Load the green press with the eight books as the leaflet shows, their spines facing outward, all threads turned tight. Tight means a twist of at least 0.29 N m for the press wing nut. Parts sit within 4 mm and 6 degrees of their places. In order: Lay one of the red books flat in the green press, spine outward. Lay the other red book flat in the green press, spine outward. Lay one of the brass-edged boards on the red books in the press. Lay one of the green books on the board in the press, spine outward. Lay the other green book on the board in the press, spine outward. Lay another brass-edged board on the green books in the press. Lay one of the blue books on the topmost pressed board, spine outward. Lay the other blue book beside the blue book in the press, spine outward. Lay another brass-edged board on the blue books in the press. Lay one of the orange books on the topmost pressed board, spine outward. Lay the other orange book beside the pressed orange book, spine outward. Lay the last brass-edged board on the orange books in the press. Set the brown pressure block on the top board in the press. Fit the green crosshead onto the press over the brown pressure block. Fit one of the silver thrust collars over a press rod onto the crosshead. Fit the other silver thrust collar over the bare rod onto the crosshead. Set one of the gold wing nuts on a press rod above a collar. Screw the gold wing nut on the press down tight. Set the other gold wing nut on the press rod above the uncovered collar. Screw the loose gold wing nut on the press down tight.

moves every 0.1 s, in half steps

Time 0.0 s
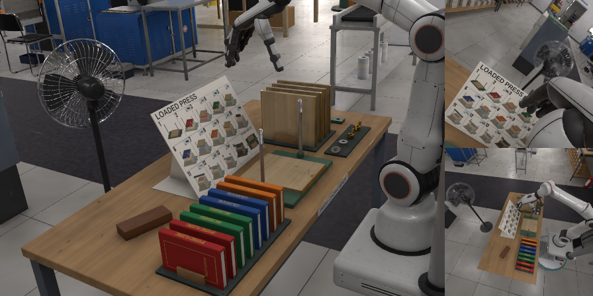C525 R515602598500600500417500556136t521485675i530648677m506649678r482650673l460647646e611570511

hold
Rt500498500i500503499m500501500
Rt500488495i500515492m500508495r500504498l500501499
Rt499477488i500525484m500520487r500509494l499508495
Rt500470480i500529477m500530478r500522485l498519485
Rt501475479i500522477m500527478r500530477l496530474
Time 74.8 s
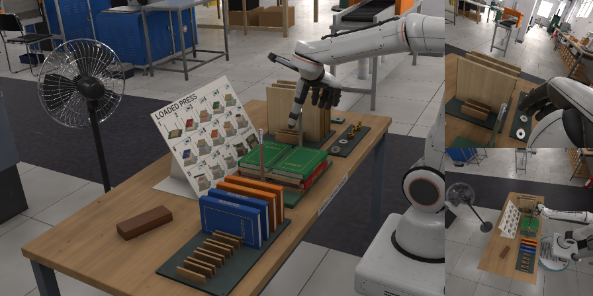C525 R556645615484595527561487578136t521479672i530639678m506639678r482639673l461640650e626571501

R501436580508504489500t500512504i500488500m500488500r500488500l500490504
R496444586508502489500t500513503i500489500m500489500r500488500
R491452593508500489500t500512501i500489500m500488500r500488500l500494503
R492470596507498488500t500510500i500489500m500488500r500488500l500492502
R494484600508498486500t500508499i500489500m500488500r500488500l500487501
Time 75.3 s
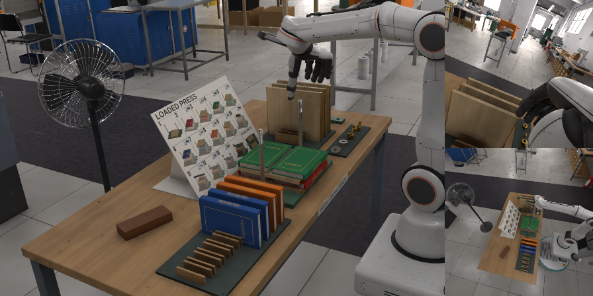C525 R555631640495595532559478577101t521498677i530621678m506620678r482619673l461627655e612570514

R500502602509496484500t500510500i500489500m500488500r500488500
R506516599509496484500t500511500i500488500m500488500r500488500l500495498
R516528593508494486500t500511500i500488500m500487500r500488500l500494499
R521536585508494486500t500511500i500488500m500487500r500488500l500488500
R517542557508496489500t500511500i500487500m500487500r500488500l500487500
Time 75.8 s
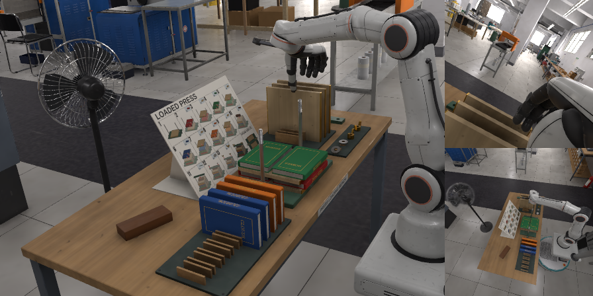C525 R559636666507593535552467579066t521514677i529602678m506600678r482600673l461610655e601573531

R512542531506496492500t500512500i500488500m500494500r500495500l500488500
R506526509t500512500i500494500m500495500r500496500l500489500
Rt500513500i500497500r500498500l500495500
Rt500513500l500496500
Rt500514500
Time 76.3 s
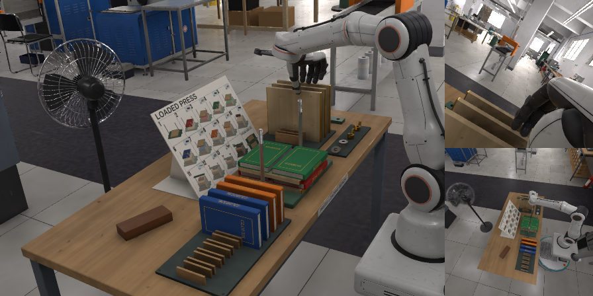C525 R560642670510592537549463579037t521533677i529591678m506591678r482592673l461596655e599574534

Rt500509498i500495499m500497499
R500498500t500502500i500499500m500500499
R500508500t500502500
R500526500i500502500m500501500
R501542498t500502500
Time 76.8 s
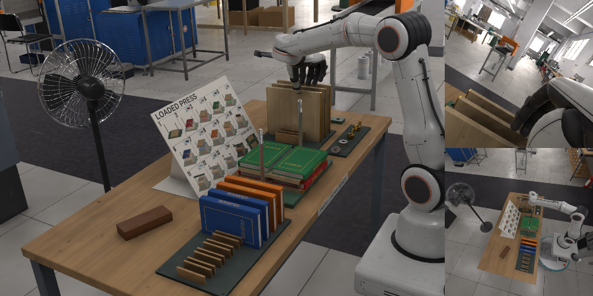C525 R560645671510592538549463579027t522542677i529590678m506591677r482592673l461595655e599575534

R501544498
R500532497
R498514499
R501502498
hold
hold
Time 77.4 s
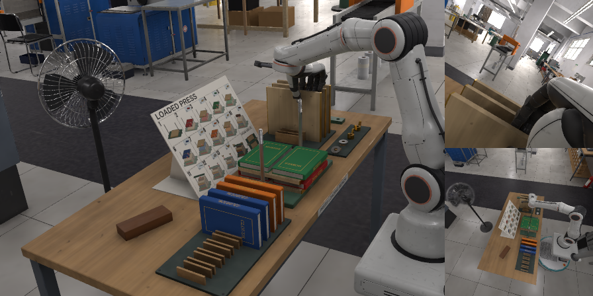C525 R560652671510592538549463579027t522542677i529590678m506590677r482591673l461595655e598575536

hold
hold
R502496497
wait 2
R501498498
hold
Rt500503500i500498500m500498500r500497500l500498500
Rt500505500i500496500m500496500r500495500l500495500
Ri500496500r500495500
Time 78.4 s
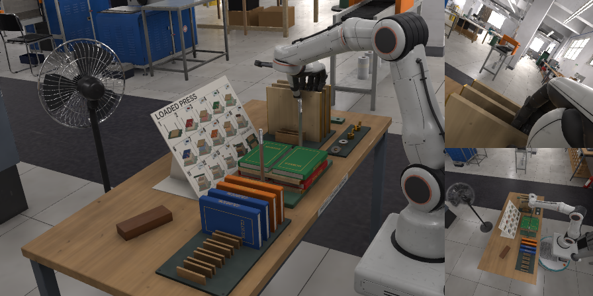C525 R560652671510592538549463579020t522546677i529587678m506588678r482588673l461591655e598575536

Rt500505500i500495500m500496500r500495500l500495500
Rt500504500i500495500m500496500r500495500l500495500
Rt499504500i500495500m500496500r500495500l500495500
Rt499504500i500495500m500496500r500495500l500495500
Rt499500500i501500500m500496501r500495500l500495500
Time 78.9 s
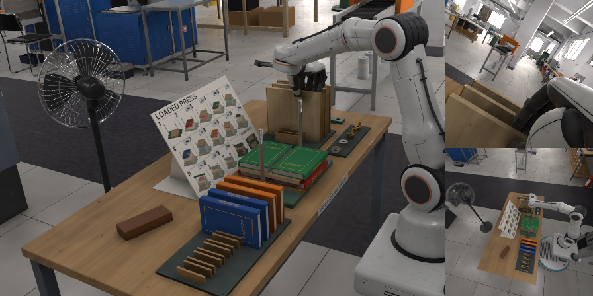C525 R560651671510592538549463579011t521549677i530582679m506582678r482581673l461584655e598575536

Rm500496500r500500499l500498500
Rt500500499m500495500r500501499l500501500
Rt500504499i500499499m500499499r500499500l500499500
Rt501517495i499491497m500496498r500499500
Rt503531489i498484495m500493496r501497499
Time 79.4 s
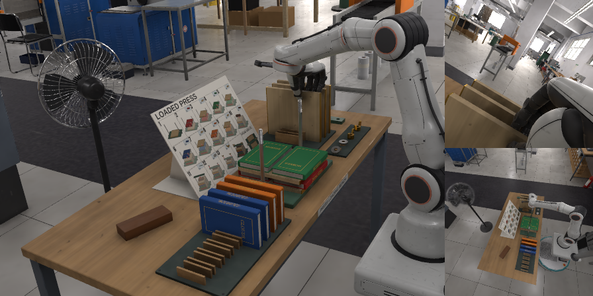C525 R560652671510592538549463579009t521550677i530581677m506580678r482581673l461583655e598575536

Rt504541483i498480493m500489495r501494498l500497499
Rt504539483i499481492
Ri499480492m501488495r500495498l501496499
Rr500495498l501497499
hold
hold
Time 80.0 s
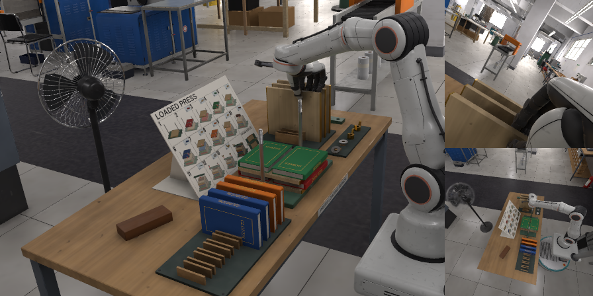C525 R560652670509592537549463579007t521552676i529580678m506579678r482580673l461583655e598575535

R503486500495502506500
R506474502487504510500
R508458506479504515500
R506448505474502518500
R505442504474500518500
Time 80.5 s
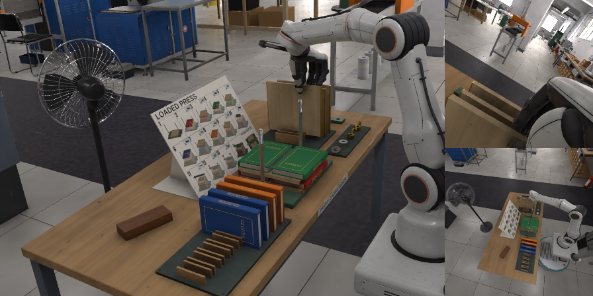C525 R560646671500597522552481583006t521552676i529579677m506579678r482579672l461581655e599575537

R506442502477500518500
R516434492481502519500
R528424479486502522500
R538414466487502528500
R542410459483502530500
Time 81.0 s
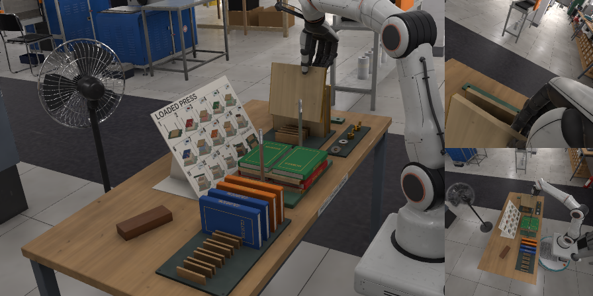C525 R565625665478597503554510583005t522552676i529580678m506578678r482577671l461580654e604575538

R543410455482500531500
R540412452482498531500
R535412449479498532500
R527414443477498531500
R511424434477498531500
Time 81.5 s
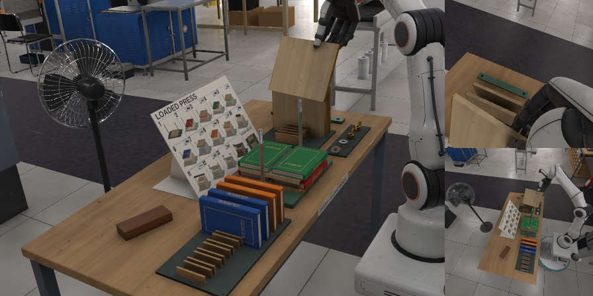C525 R572602651451586486546539580005t522552676i529580678m506578677r482576671l461580654e610573536

R494438424476496529500
R475472417475494527500t502538483i499480491m501491495
R461504414474494525500
R459534418475494521500
R461556421474494518500m500491496r500500501
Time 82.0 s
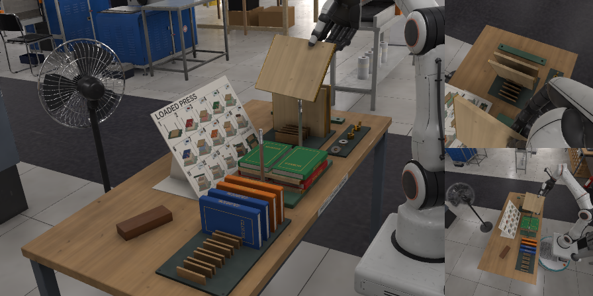C525 R563599628435568467531564571005t522552676i528580677m506578677r482576671l461580654e613571527

R466574428475496517500
R471584439476496512500
R478592449477494511500r500498499
R482598460477494508500t502537484r501496499
R488606469477496508500
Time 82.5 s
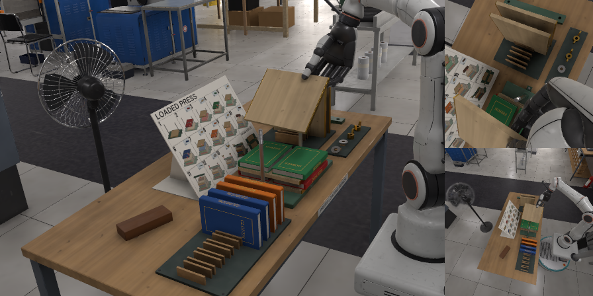C525 R556623613430553452521580557005t521552676i528580677m505577676r483575672l461580654e614570519

R491608478478496506500
R496608489478498506500
R498602496481498506500
R501582498488498503500m501492498
R501556498492500501500
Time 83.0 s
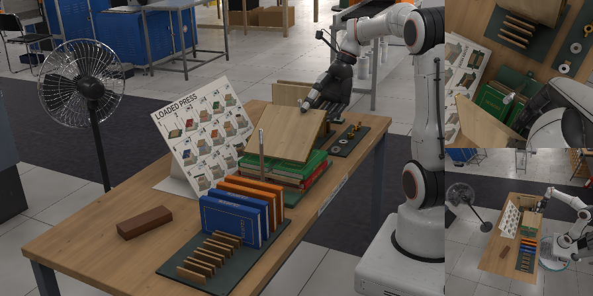C525 R555648611429541442515589544005t521552676i528580677m505577677r483574672l461580654e613572529

R501528498
hold
hold
hold
R502510504498496506500
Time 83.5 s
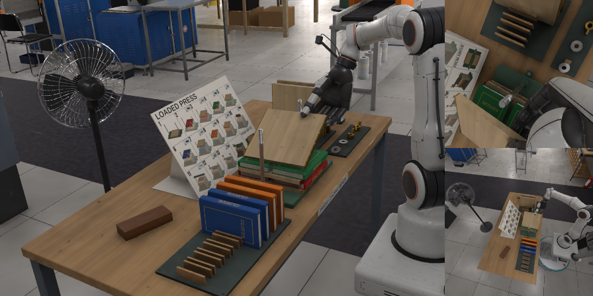C525 R555650611429540442515589543005t521552676i528580677m506577677r483574672l461580654e613572530

R506524509499492512500
R509534514501492508500
R509534514505496504500t501538483
R509538514506498499500
R510542513508500496500
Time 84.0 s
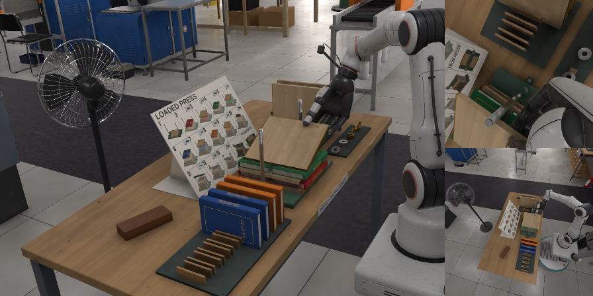C525 R557659614431539439509588546005t522553676i528581677m506578678r483574672l461580654e613574537

R509546512512502494500
R508546509513502492500t500535485i501477491m501491495r500497498
R506542505513502492500i501475490r500496498
R504538505512500494500t499532486m501489494
R502532501509500494500
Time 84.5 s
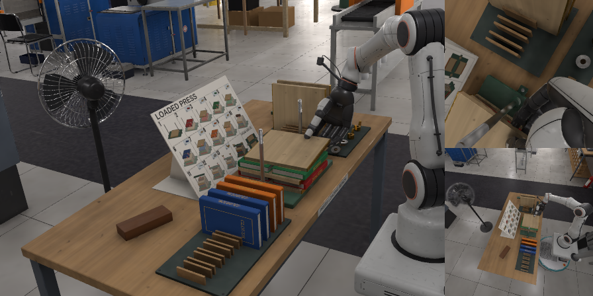C525 R559672617434548443514583554005t525556675i532585679m506579679r482575672l461580654e612574538

R502526501510502493500t495531487i497473489
R502514501t494530487i497475490
R500504500
hold
Rt493529488i498470488
Rt495522492i499477492m500490495r501496498
R501500498504502498500t498507498i500492498m500497499r500499499
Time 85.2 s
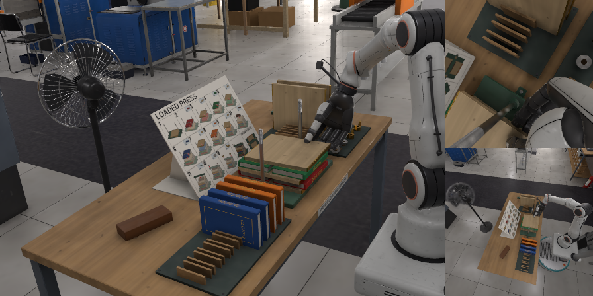C525 R559675617434550444515582555006t525557675i531587680m506580679r482576673l461580654e612574538

R501500498502500501500t500499500i500501500m500501500r500501500l500501500
R500500497t500499500i499501500m500501500r500501500l500502500
R498500496t499499499i499501499m500502499r500502500l500503500
R496500495t499499499i500502499m500502499r500503500l500503500
Rt499494500i500504499m501507499r500507500l500507500
